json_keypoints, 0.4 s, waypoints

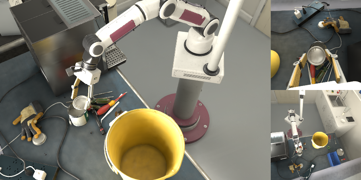R 536 570 144, 22 41 -89, 87 -49 -1, 74. Camera 174 1140 1112, 11 -57 -82, -98 -19 0
{"arm": {"points": [509.7, 521.7, 249.9, 495.3, 593.5, 143.8, 577.4, 547.1, 143.2]}}

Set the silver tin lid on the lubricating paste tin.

{"arm": {"points": [515.1, 514.2, 250.0, 504.0, 584.4, 143.4, 581.5, 539.3, 143.3]}}
